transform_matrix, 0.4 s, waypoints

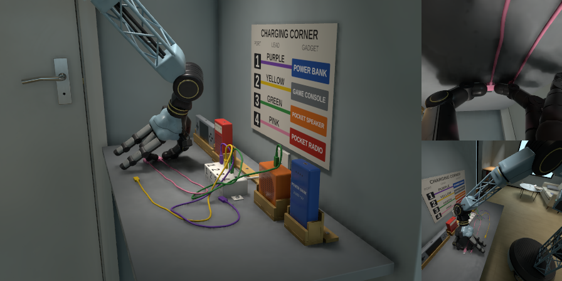R 472 700 7, -40 28 -87, -74 -66 14, 12, tips 0 -21 155, 30 125 157, 0 14 161, -30 122 160. Camera 773 -483 393, -12 96 -27, 99 11 -2
matrix: 0.534 -0.743 -0.404 0.472 -0.702 -0.656 0.277 0.700 -0.470 0.136 -0.872 0.007; gripper: 0.012; thumb: 0.000 -0.021 0.155; index: 0.030 0.125 0.157; middle: 0.000 0.014 0.161; ring: -0.030 0.122 0.160

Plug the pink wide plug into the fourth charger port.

matrix: 0.526 -0.743 -0.415 0.470 -0.709 -0.652 0.268 0.696 -0.469 0.153 -0.870 -0.002; gripper: 0.000; thumb: 0.000 -0.020 0.157; index: 0.030 0.113 0.167; middle: 0.000 0.009 0.158; ring: -0.030 0.113 0.167
